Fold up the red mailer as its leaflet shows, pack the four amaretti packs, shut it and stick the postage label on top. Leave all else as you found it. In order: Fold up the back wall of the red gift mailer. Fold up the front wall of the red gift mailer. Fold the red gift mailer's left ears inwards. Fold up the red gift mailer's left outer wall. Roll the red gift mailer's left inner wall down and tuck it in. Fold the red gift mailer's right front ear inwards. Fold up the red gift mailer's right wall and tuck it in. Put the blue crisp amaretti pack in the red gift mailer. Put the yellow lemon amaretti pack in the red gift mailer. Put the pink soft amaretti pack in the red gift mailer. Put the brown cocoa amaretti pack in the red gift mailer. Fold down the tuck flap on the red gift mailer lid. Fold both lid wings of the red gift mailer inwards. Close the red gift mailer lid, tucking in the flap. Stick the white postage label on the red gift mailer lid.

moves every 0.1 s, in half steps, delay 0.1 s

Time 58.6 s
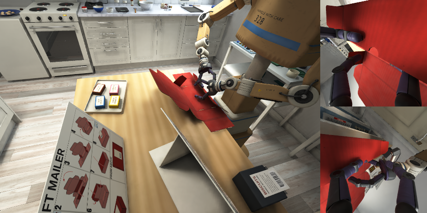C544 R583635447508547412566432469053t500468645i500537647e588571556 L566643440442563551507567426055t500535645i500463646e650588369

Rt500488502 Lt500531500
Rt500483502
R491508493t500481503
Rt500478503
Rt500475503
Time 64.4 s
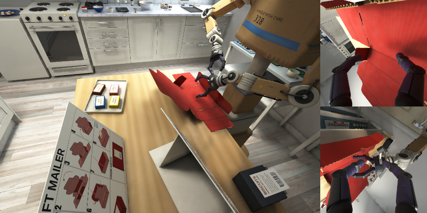C544 R594615458491547412552427456043t500469646i500529646e597566573 L566633441442564551509566426084t500563645i500463646e649587367

R461480508533508505500t500513497i500482495 L510450484494506503500t500478501
R459486508533508505500t500505499i500494499 L516458469493508505500t500485500
R458490506535510505500t500498501i500504502 L519470463489510508500
R458492504535510503500 L520480459487512508500
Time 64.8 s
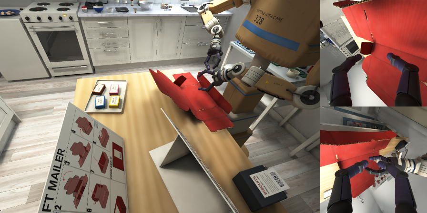C544 R585612460484566427551442436023t500478645i500518644e587560569 L568624437443565550504563422061t500540646i500463646e648584362

R454494505535510503500 L522486458487512508500t500499500
R453496507535510505500i500503500 L522490458489512508500
R451498507537512505500 L522490458487512508500
R451500507537512505500e446434393 L524492458487514508500
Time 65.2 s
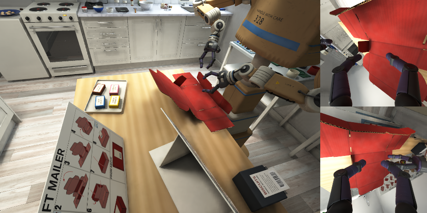C544 R575611462476581446548461421036t500473646i500526647e572550554 L572621428443566548493555417060t500539646i500463646e651580354

R451502507537512505500e461432397 L522494458487512508500
R451504507537512505500e473432399 L522494458487512508500
R448512506535512507500e484436403 L522494460487512506500
R448524504533512507500e493450410 L520494461487512506500
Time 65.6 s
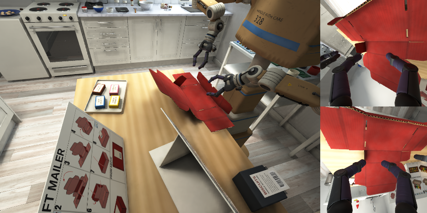C544 R563612464469590470542485410037t500473646i500527647e563536533 L577620418444568547482546413060t500539646i500463646e656576346

R449548497525510504500e502488431 L520492461487514508500
R457566494514506502500e505524463 L519492463489512508500
R477548497e504526485 L513496478492506503500
L506498497498502500500
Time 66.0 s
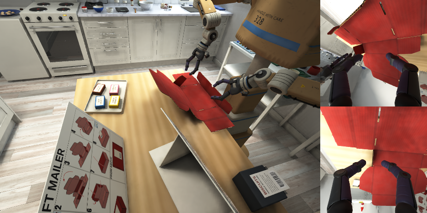C544 R553623464466593487537500407037t500473646i500527647e563533519 L581619410444569546472537411060t500539646i500463646e660571340

L503498504
R503498504
hold
hold
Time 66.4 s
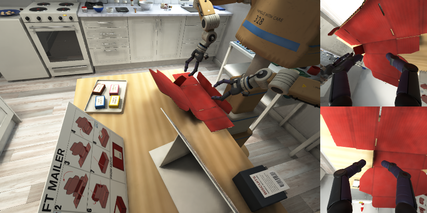C544 R552624464465593486537500407037t500473646i500527647e563534519 L581619410445569546472536411060t500539646i500463646e661570339

L500498502
R503498504
L501498504
hold
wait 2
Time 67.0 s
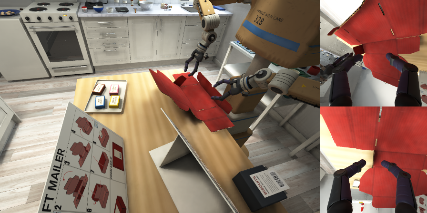C544 R552624464465593486537500407037t500473646i500527647e563534519 L581619410445569546472536411060t500539646i500463646e661570339

R496512501t500505500i500495500 L504504483493508505500
R490528499 L505510467487514508500
R490532498t500505500i500495500 L504510459485516508500
R490532498t500505500i500495500 L504510459483518509500
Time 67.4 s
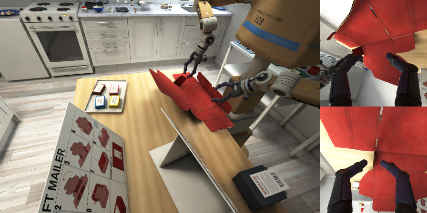C544 R551628463466593487537500407029t500477646i500523647e564536519 L581621405445570546465530411060t500539646i500463646e662569337

R490532498t500505500i500495500 L504510461483518509500
R490532498t500505500i500495500 L502512461485518508500
R494518499t500505500i500495500 L493518465487516508500
Rt500505500i500495500 L481524468489512506500
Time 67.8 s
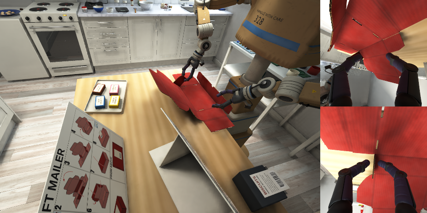C544 R548636462466593487537500407017t500483646i500517647e565541518 L582624396447572545451517414060t500539646i500463646e665565334

Rt500505500i500495500 L475526469489510506500
Rt500505500i500495500 L476526471489512506500
Rt500505500i500495500 L476526471491512505500
Rt500505500i500495500 L476526471491510505500
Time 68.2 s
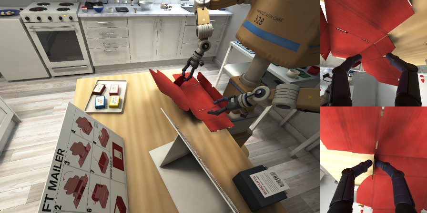C544 R548636462465593486537500407005t500490646i500511647e565541518 L576630389448573544443508418060t500539646i500463646e662565335

Rt500505500i500495500 L476526471489510506500
R505498503t500501499i500499499 L478524471489510506500
R513504506t500506497i500489495 L487514484494506503500
R524510511t500512493i500480489
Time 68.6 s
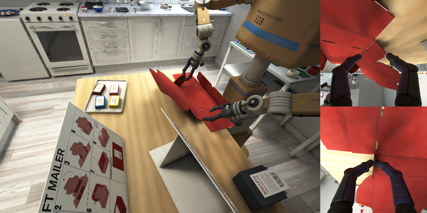C544 R548636462465593486537500407000t500492646i500509647e565541518 L571637382448574543437501423060t500539646i500463646e658566336

R530514512t500516491i500475486 L503496504498500500500
R528518512i500477487 L503496504
R524522511
R524526509
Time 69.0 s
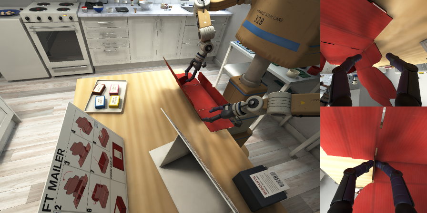C544 R554639464465593486537500407000t500494645i500508646e566544519 L571637382448574543436500423060t500539646i500463646e657566337

R519524503500504500500
R516520498500510500500
R512512488500520500500e511514464
R511506480500524500500
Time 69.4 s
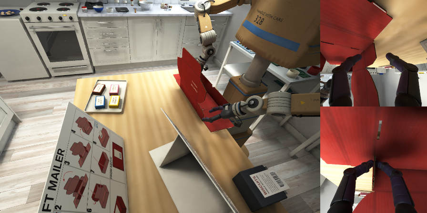C544 R557644464464593488532500405000t500494645i500508646e567549517 L571637382448574543436500423060t500539646i500463646e657566337

R508510485500518500500
R503516495
hold
R501504504
